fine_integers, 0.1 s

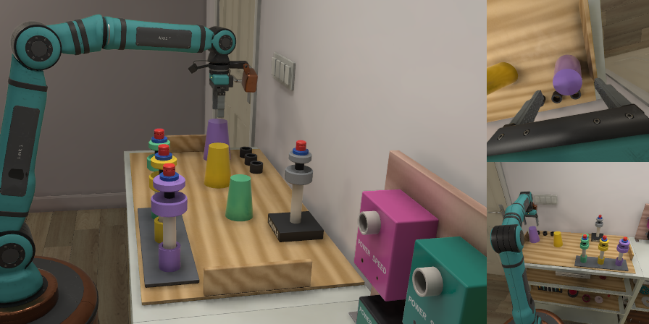R 531 487 998, 0 0 -100, -50 86 0, 99. Base. Camera 1162 -1150 1436, -29 90 -33, 95 32 4
53138,48738,99807,8175,-30318,28,9903,0,0,0

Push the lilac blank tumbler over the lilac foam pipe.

53144,48684,99133,8174,-30318,29,9903,-12,18,-2
